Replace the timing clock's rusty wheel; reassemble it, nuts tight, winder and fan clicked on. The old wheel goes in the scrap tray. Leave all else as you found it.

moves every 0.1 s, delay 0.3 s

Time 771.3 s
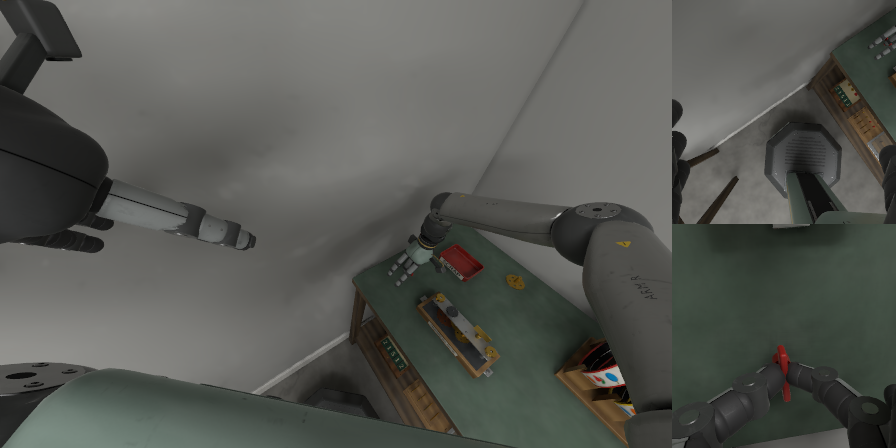C548 R566681355488599492414486450000t500491644i523585643m500508646r477578645e597567302 L460541284507591542599499485126t500576645i523426647m500426647r477426647e381494230

Rt500499500i500501500m500501499r500502499
Rt500495500i500503498m500505499r500506497
Rt500490500i500511493m500509499r500514492
Rt500491501i500511492m500508500r500514492
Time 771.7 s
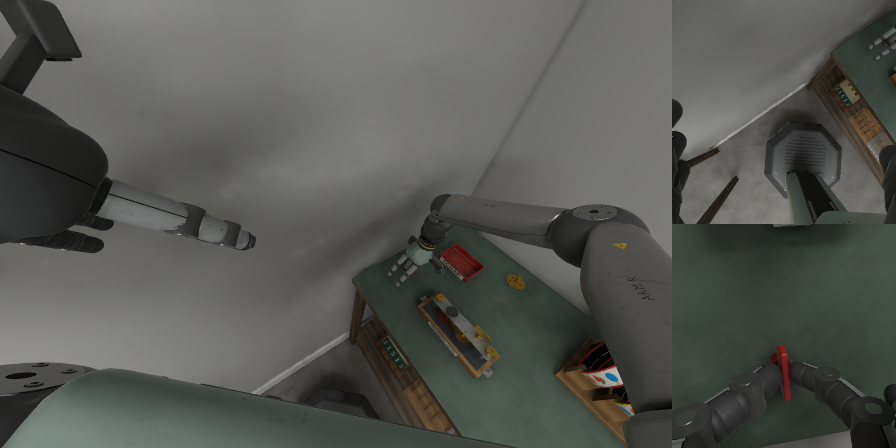C548 R566682355487599493414485450003t500489644i523584643m500510647r477578645e598567302 L460541284507591542599499485126t500576645i523426647m500426647r477426647e381494230

Rt500495501i500510493m500504501r500513491
Ri500505496r500512491
Ri500505496r500510492
Rr500507495
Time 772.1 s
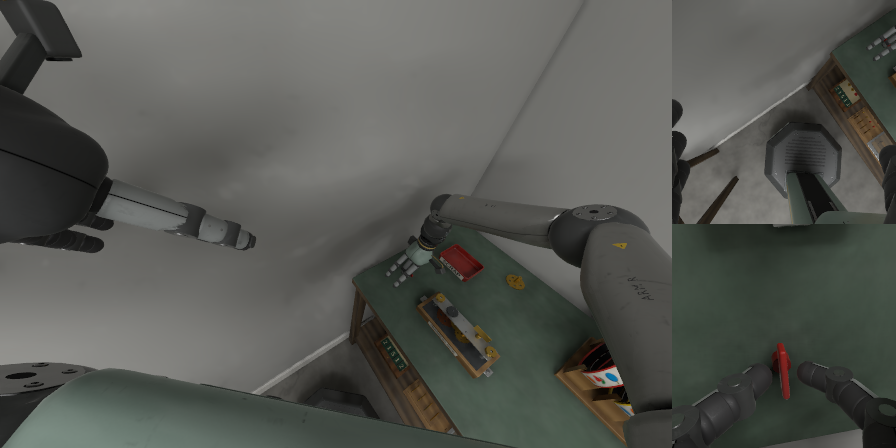C548 R566682355487599493414485450019t500481644i523594637m500518646r477592637e598567302 L460541284507591542599499485126t500576645i523426647m500426647r477426647e381494230

Ri500504497r500504497
Ri500504497
Ri500504497
R500498498t500498500i500504496m500501500
